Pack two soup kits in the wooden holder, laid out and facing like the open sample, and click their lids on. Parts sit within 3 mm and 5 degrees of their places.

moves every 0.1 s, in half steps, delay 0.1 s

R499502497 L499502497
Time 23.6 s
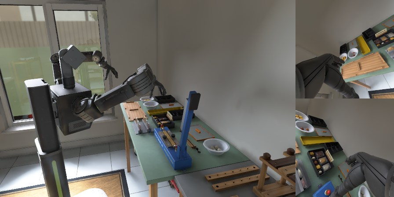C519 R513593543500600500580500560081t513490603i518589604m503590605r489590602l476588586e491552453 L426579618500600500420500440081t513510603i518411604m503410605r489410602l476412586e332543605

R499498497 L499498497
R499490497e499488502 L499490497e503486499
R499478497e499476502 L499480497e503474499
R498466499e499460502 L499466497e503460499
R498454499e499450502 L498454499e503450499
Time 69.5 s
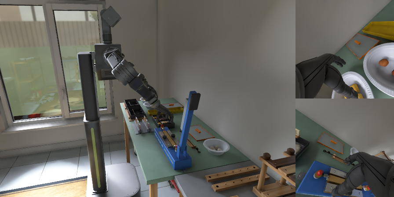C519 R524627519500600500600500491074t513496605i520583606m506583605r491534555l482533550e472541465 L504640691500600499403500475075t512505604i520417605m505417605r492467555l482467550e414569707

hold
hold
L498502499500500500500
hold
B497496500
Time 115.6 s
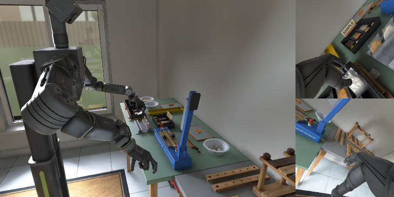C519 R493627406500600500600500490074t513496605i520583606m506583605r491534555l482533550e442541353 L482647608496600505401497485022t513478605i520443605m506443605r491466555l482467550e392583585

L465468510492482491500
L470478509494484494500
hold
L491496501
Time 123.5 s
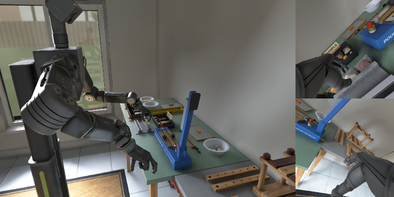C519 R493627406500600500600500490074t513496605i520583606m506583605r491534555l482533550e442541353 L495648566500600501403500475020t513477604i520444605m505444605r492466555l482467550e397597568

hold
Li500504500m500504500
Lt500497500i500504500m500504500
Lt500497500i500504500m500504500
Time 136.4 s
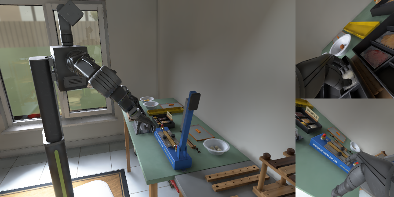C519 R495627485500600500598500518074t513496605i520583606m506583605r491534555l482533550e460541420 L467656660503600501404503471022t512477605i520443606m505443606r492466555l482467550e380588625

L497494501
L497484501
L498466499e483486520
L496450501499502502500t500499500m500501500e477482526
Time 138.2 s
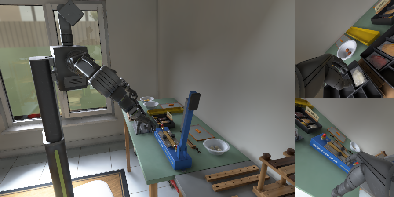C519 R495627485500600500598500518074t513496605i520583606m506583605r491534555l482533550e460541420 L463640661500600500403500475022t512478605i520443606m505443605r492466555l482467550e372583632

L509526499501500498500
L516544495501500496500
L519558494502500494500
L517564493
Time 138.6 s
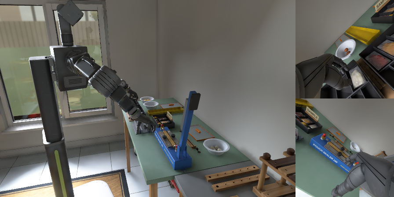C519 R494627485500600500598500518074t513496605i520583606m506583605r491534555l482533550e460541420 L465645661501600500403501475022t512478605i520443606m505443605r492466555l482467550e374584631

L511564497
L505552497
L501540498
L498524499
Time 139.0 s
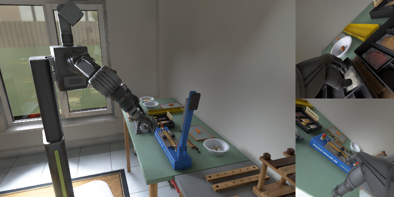C519 R495627485500600500598500518074t513496605i520583606m506583605r491534555l482533550e460541420 L467654660502600501403503475022t512478605i520443606m505443605r492466555l482467550e379586627

hold
L497506501500494500500
L499504502500486500500
L499504502500480500500m500499500
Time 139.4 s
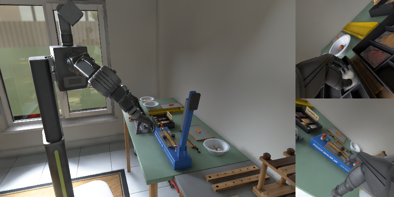C519 R494627485500600500598500518074t513496605i520583606m506583605r491534555l482533550e460541420 L467656660503600501404503474022t512478605i520443606m505444605r492466555l482467550e381587626

L499504502500478500500
L498502499500476500500m500498500
L497502501500478500500
L497502501500482500500
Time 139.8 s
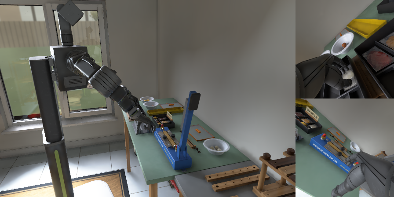C519 R495627485500600500598500518074t513496605i520583606m506583605r491534555l482533550e460541420 L467656660503600501408503462022t512478605i520443606m505444605r492466555l482467550e380588625

L497500501
L498490499
L497476501500500500500
L496452501500506500500m500501500
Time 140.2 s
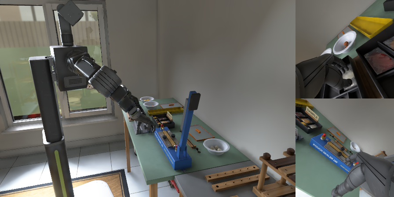C519 R495627485500600500598500518074t513496605i520583606m506583605r491534555l482533550e460541420 L467655660503600501410503457022t512478605i520443606m505443605r492466555l482467550e379589624

L492432504499512502500
L486430504499520502500
L481440506499526504500
L481458506497528503500
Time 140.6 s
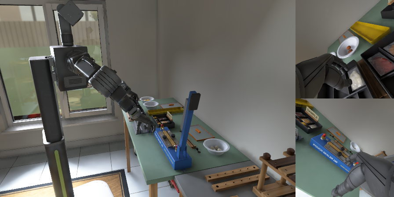C519 R495627485500600500598500518074t513496605i520583606m506583605r491534555l482533550e460541420 L466645661502600501407502463022t512478605i520443606m505444605r492466555l482467550e375587627

L484472505497524503500
hold
hold
hold
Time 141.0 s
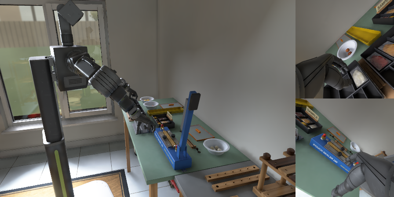C519 R495627485500600500598500518074t513496605i520583606m506583605r491534555l482533550e460541420 L464641662500600500403500474022t512478605i520443606m505444605r492466555l482467550e372583631

hold
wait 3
L503500486t500499500i500501500m500501500
L509500467
L520500441
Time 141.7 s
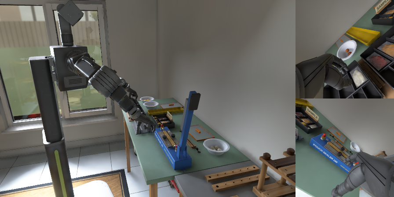C519 R495627485500600500598500518074t513496605i520583606m506583605r491534555l482533550e460541420 L464640661500600500403500475021t512477605i520444606m505444605r492466555l482467550e372583631

L527500418
L535498396
L540498379
L544498369
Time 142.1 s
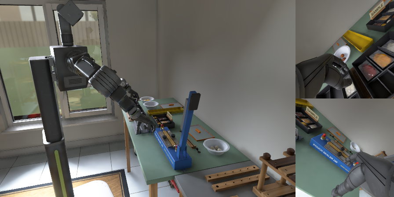C519 R495627485500600500598500518074t513496605i520583606m506583605r491534555l482533550e460541420 L468640648500600500403500475020t512477605i520444606m505445605r492466555l482467550e373586628

L545498365e533530458
L545498365
L543498365
L543498365
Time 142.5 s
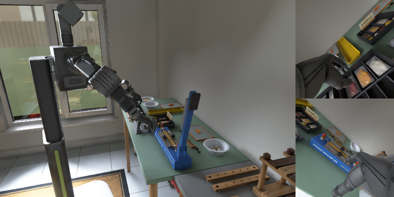C519 R495627485500600500598500518074t513496605i520583606m506583605r491534555l482533550e460541420 L476640626500600500403500475020t512477605i520444606m505445605r492466555l482467550e377592622

L543498365
L545498365500500500500
L544498367
L540498379
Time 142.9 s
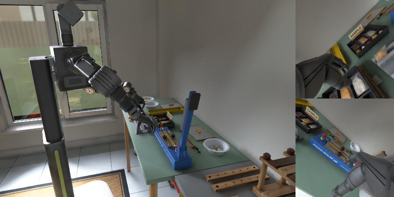C519 R495627485500600500598500518074t513496605i520583606m506583605r491534555l482533550e460541420 L483639605500600500403500474020t512477605i520444606m505445605r492466555l482467550e385596612

L533498393
L525498418
L518500439
L509500465
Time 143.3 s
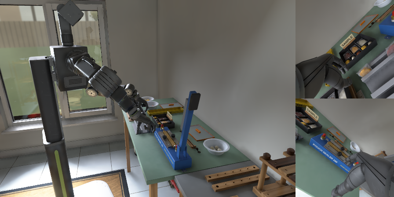C519 R495628485500600500598500518074t513496605i520583606m506583605r491534555l482533550e460541420 L489639588500600500403500474020t512477605i520444606m505445605r492466555l482467550e392599601

hold
L499500496
hold
hold
hold
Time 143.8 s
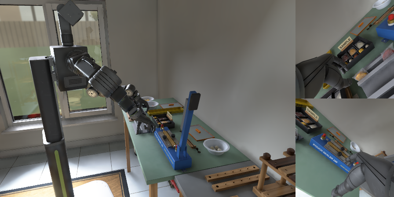C519 R495628485500600500598500518074t513496605i520583606m506583605r491534555l482533550e460541420 L490639585500600500403500475020t512477605i520444606m505445605r492466555l482467550e394599598

hold
hold
hold
L497502501
hold
L497502503
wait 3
L500508487
L503518478
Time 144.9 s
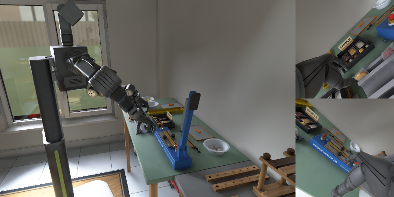C519 R495628485500600500598500518074t513496605i520583606m506583605r491534555l482533550e460541420 L490639585500600500403500475020t512477605i520444606m505445605r492466555l482467550e394599599

L506532468
L506542468
L503544478
L499540489
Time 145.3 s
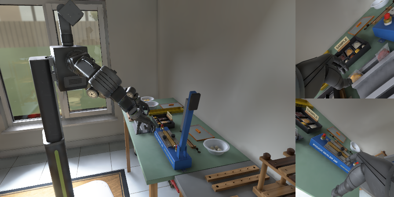C519 R495628485500600500598500518074t513496605i520583606m506583605r491534555l482533550e460541420 L491644580500600500403500474020t512477605i520444606m505445605r492466555l482467550e395599595

L497526495e502498501
L498514499
hold
hold
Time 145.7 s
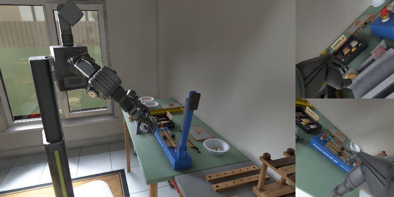C519 R495627485500600500598500518074t513496605i520583606m506583605r491534555l482533550e460541420 L491648579500600500403500475020t512477605i520444606m505445605r492466555l482467550e396599594

hold
Lt500494500i500506500m500505500
hold
Li500506500m500505500
Lt500497500
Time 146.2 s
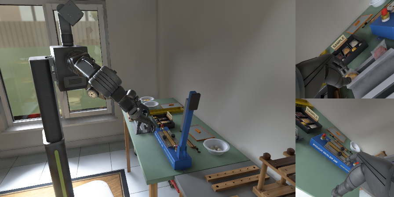C519 R495628485500600500598500518074t513496605i520583606m506583605r491534555l482533550e460541420 L491648579500600500403500475011t512472605i520449606m505449605r492466555l482467550e396599594

Lt501495498i499503499m500502499r500500499
Lt500498500i500502500m500502500r500501500
Lt500497499i500503499
Lt500497499r500500499l500500499
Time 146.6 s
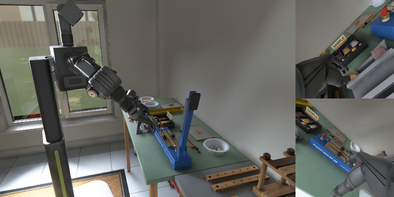C519 R495628485500600500598500518074t513496605i520583606m506583605r491534555l482533550e460541420 L491648579500600500403500475005t513469604i520452605m505451605r492466555l482467550e396599594

Lt500496499i499503499m500502499r500500498l500500498
Lr500500497
Ll501500498
Li500501500r500499498
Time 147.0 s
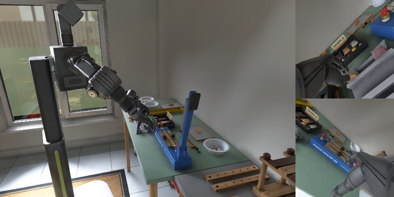C519 R495628485500600500598500518074t513496605i520583606m506583605r491534555l482533550e460541420 L491648579500600500403500475001t512467604i519454605m505453604r492466553l482467548e396599594

L497498501l500499499
L497486501
L497470501
L497444501
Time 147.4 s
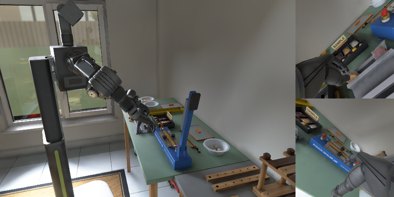C519 R495628485500600500598500518074t513496605i520583606m506583605r491534555l482533550e460541420 L491647579500600500403500475000t512466604i520454605m505453604r492465551l482466547e396599594

L497420501
L495396509e516474547
L491386522499500502500e523458577
L480394553499500504500e516452592
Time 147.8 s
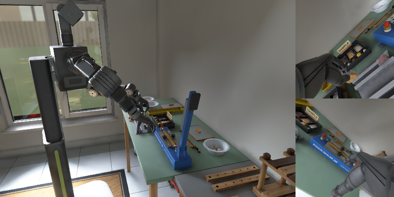C519 R495628485500600500598500518074t513496605i520583606m506583605r491534555l482533550e460541420 L491633580500600500403500474000t512466604i520454605m505453604r492465551l482466547e396598597

L471412581497498508500e501454591
L463438606499498510500e485446601
L458460621498498512500e477432613
L456480631497496514500e470416621
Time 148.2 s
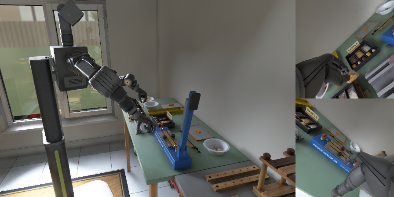C519 R495627485500600500598500518074t513496605i520583606m506583605r491534555l482533550e460541420 L487620592497600499404497474000t512466604i520454605m505453604r492465551l482466547e397591612

L455492635496496513500e465412613
L455498635496494513500e459424592
L455500635496496511500e456440570
L453500634498496512500
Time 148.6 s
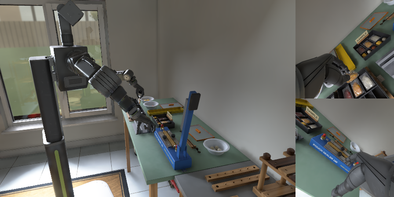C519 R495628485500600500598500518074t513496605i520583606m506583605r491534555l482533550e460541420 L480618613489599498405489472000t512466604i520454605m505453604r492465551l482466547e391579630

L453500634498496512500
L454502632497496514500
L456502633498496512500
L456502633498496512500
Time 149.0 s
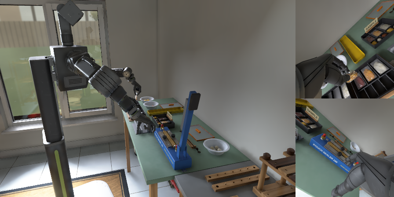C519 R495627485500600500598500518074t513496605i520583606m506583605r491534555l482533550e460541420 L473618634483598496406482470000t512466604i520454605m505453604r492465551l482466547e384572637

L456502633498496512500
L454504632498496512500
L456508631498496512500
L459528623499496510500
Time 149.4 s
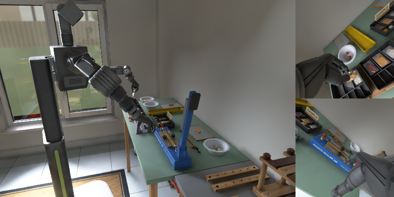C519 R495627485500600500598500518074t513496605i520583606m506583605r491534555l482533550e460541420 L466618656476597494408475468000t512466604i520454605m505453604r492465551l482466547e381568640

L464550608499496510500
L472572579
L482582549
L490576524501500503500
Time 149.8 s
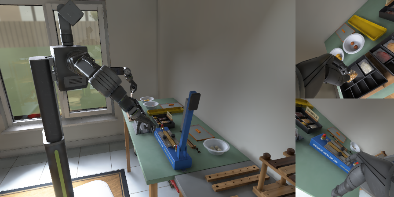C519 R495627486500600500598500518074t513496605i520583606m506583605r491534555l482533550e460541420 L460626673471595492410470467000t512466604i520454605m505453604r492465551l482466547e384567640

L495560509
L497538501
hold
hold
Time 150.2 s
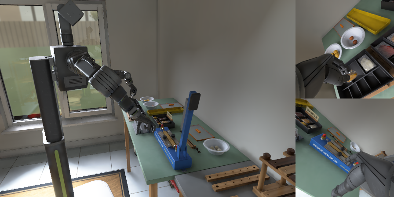C519 R495627485500600500598500518074t513496605i520583606m506583605r491534555l482533550e460541420 L460635675470595492411469467000t512466604i520454605m505453604r492465551l482466547e388569638

hold
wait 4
L499500497
hold
hold
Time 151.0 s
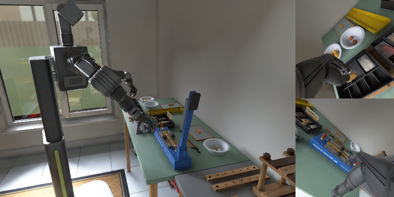C519 R495627485500600500598500518074t513496605i520583606m506583605r491534555l482533550e460541420 L460635674470595492411470467000t512466604i520454605m505453604r492465551l482466547e388570637

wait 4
L496510501496502499500
L491524501494502498500
L491544501494502498500
L492560499496502499500
